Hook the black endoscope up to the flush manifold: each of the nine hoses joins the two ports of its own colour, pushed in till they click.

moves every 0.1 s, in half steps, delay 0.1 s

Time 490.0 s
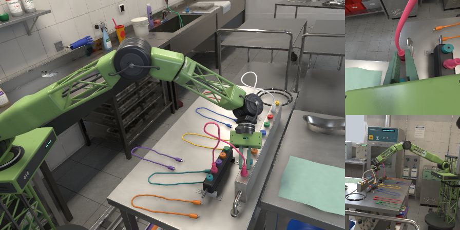C532 R545681425479561423403500526014e461581472

hold
R500498500500500500514
hold
hold
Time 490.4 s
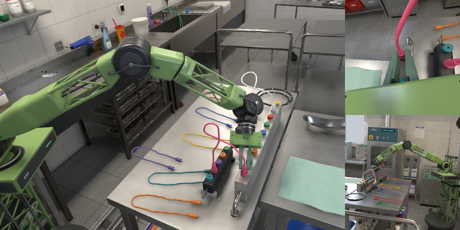C532 R545681425480563425403500526015e460580472

hold
R500498504
R503492510
R502482522502500500500
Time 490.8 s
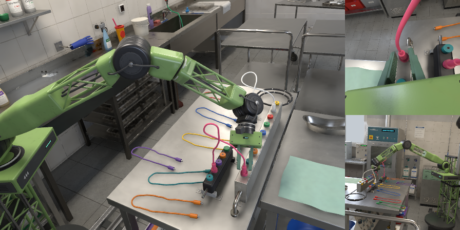C532 R545680425480563425403500526028e460580472

R502472534506500497500
R490460543511500489500
R475454551520502480500
R459452551527504473500
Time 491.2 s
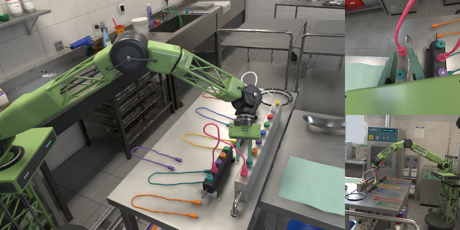C532 R545675432482566427403502526028e457573475

R450458545533506468500
R446462540536510464500
R444460540538514462500
R442458542540518462500
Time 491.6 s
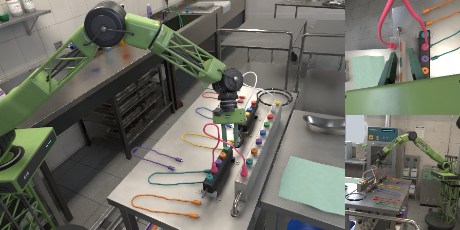C532 R535666442497583445407518532028e442547474

R440456542542522459500
R436454543546526457500
R436460543546532457500
R444480540546534459500
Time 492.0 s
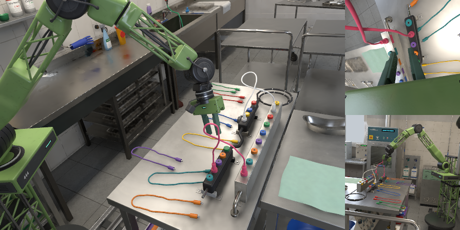C532 R522656452518594471422532554028e421523470

R455516533544538463500
R470552521541540470500
R483578514538538476500
R493586509530534481500
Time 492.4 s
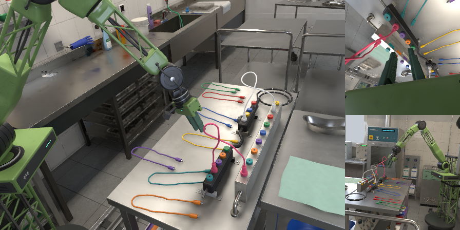C532 R512658459540591492450529582028e411513466

R494588505526534481500
R495608507528540479500
R494622505530544477500
R494614505526542477500
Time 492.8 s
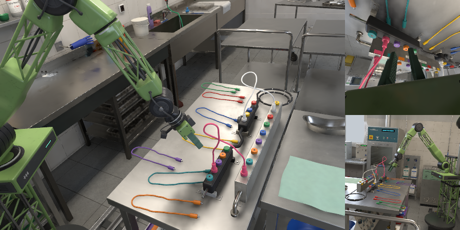C532 R511678460553585499479514597028e422523464

R494592503518534482500
R496564500511524487500
R498536500505514491500
R498514500
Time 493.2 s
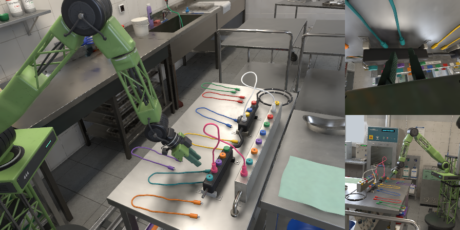C532 R510699461563577495506501600028e436539464

hold
hold
hold
hold
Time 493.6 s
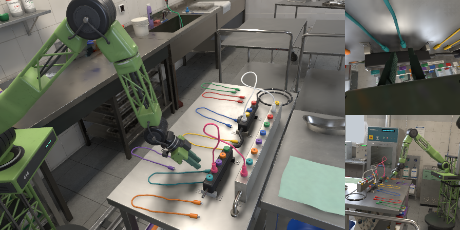C532 R510700460564576494508500600028e437541465

R512512501
R522524502502500498500
R532536501
R534540498500500498500
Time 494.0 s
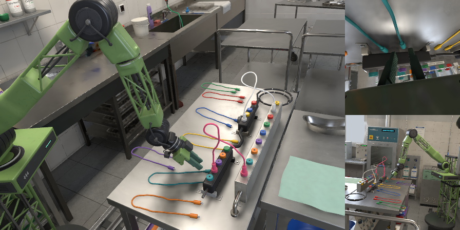C532 R512703461565576495508500600028e439544465

R530536499
R522526500500500498500
R510510499
R502504500
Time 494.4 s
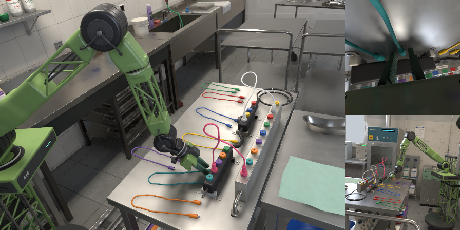C532 R519710460566575495508500600028e445551465

hold
R500500500500500500472
hold
hold
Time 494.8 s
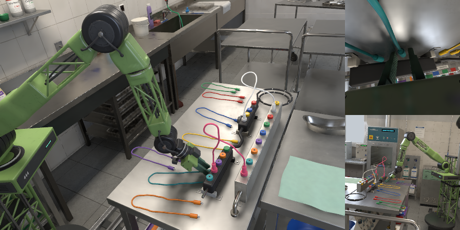C532 R519711460566575495508500600025e445552465

hold
hold
hold
hold
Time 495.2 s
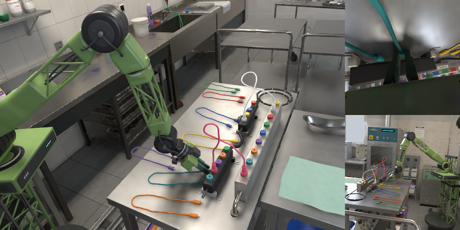C532 R519711460566575495508500600014e445552465

hold
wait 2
R498494500
R494484501
R486468499
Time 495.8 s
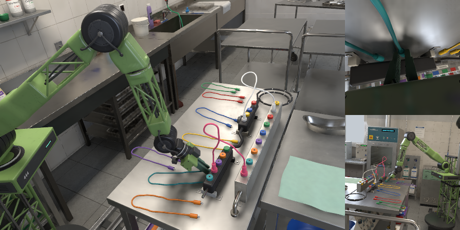C532 R519710460566575495508500600013e445551465

R478456500500500502500
R462450500500502504500
R444452502503506508500
R422462502503510512500
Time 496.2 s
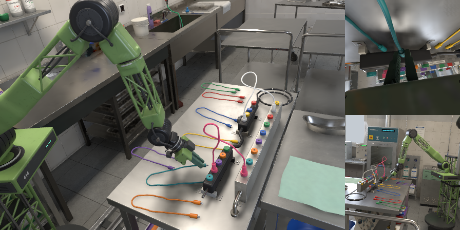C532 R514702460565576495509500600013e439543465

R406474502506514515500
R394486501506518519500
R384492502506518521500
R380492503506518521500
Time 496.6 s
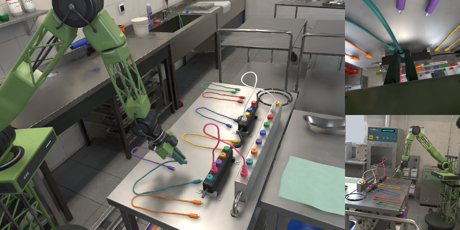C532 R491695461554584491521497598013e429531467

R379492501506520521500
R379494501506522521500
R384494502508522521500
R397492499508526521500
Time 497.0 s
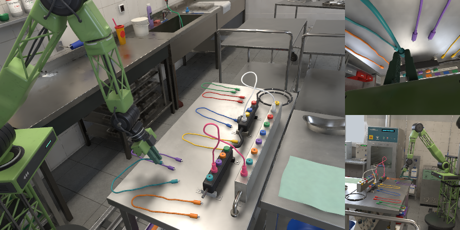C532 R465693462540591489535496593013e421523469

R415490493510532519500
R444488488514540515500
R472486479515548512500
R495484474517554508500
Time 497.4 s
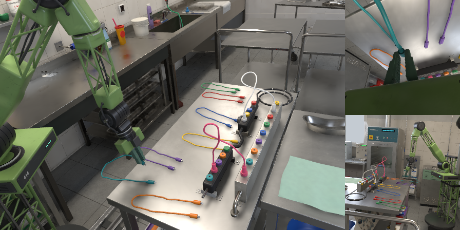C532 R449691460526596488559494580013e414517468

R507482473521558504500
R511482473527560505500
R511482475531562507500
R514480476533562505500
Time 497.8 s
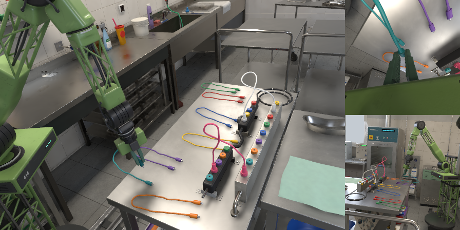C532 R450687454518598496588486545013e410513461

R516480476532560503500
R521480474534560500500
R530482475534560498500
R546484477536556496500
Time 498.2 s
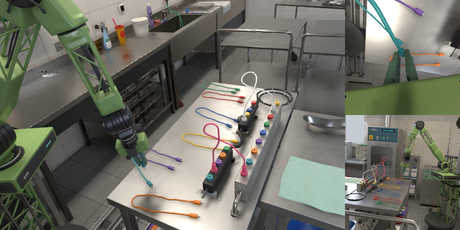C532 R454683449518598513598482497013e407512449

R566486481536552494500
R590492480535550490500
R605494483533548489500
R615494482533544487500
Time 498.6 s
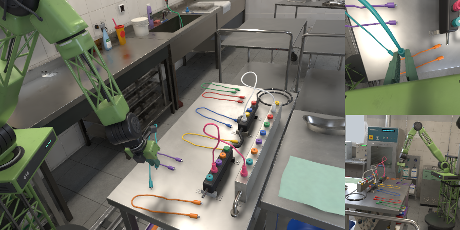C532 R470680444531591528588484455013e408515439

R619494484535542484500
R619494482534540482500
R617494482534538482500
R609498483532534483500
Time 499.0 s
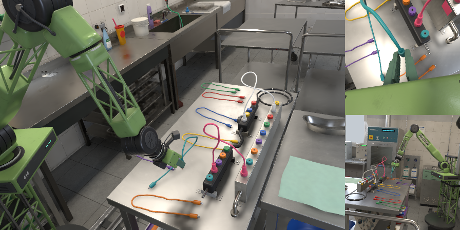C532 R496679440550578537568491427013e416523432

R599506484526530483500
R577512486519522488500
R553516488513514493500
R529514493
